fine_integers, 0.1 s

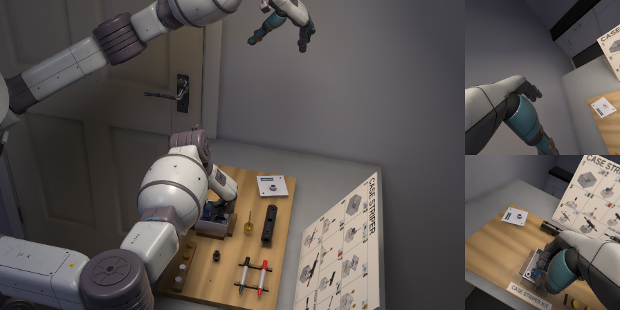R 740 -6 90, -23 26 -94, 91 -29 -30, 17, tips 21 40 153, 34 77 154, 9 77 154. L 939 195 477, -16 34 -93, -99 -4 15, 119, tips 21 14 152, 30 -130 154, 6 -130 154. Base. Camera 548 -1090 1157, 17 76 -63, 98 -17 6
74027,-614,9003,-22778,-16110,503,1682,2139,3973,15312,3383,7694,15446,909,7698,15448,93938,19463,47732,-21064,20837,5373,11900,2144,1351,15194,2991,-12959,15360,579,-13010,15448,0,0,0

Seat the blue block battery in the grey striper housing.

73918,-553,8857,-22679,-16028,568,1834,2148,3884,15312,3385,7746,15450,922,7688,15435,93951,19476,47711,-21065,20839,5376,11900,2137,1350,15194,2993,-12958,15360,576,-13009,15448,11,-4,-1
